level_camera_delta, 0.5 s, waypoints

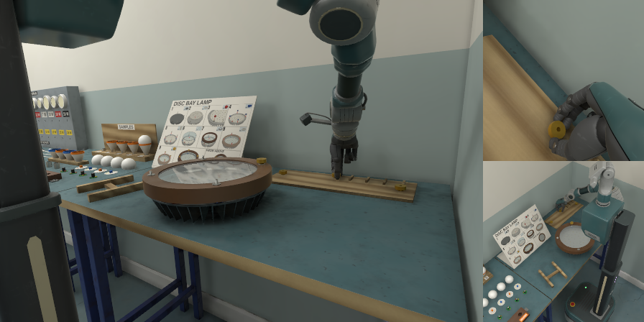R 280 226 832, 0 100 0, 32 1 95, 19, tips 15 25 125, 24 60 126, 7 58 125, -10 41 66, -21 39 60. Base. Camera 249, -1 21 98, 100 5 0

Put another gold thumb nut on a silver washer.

R476474498500490500484t500512498i499494498m499496499r500500497l500500498 B500500500
